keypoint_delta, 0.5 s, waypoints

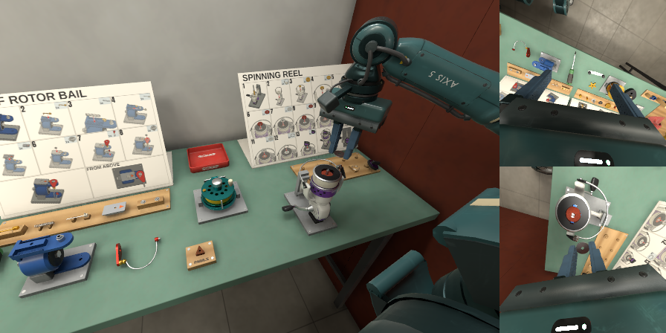R 200 261 390, 3 100 3, -74 0 67, 23. L -489 91 43, 0 100 0, -88 0 -48, 110. Base. Head -29 38. Camera 445, 0 62 79, 100 0 0

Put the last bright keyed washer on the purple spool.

R472495467494500506504501490
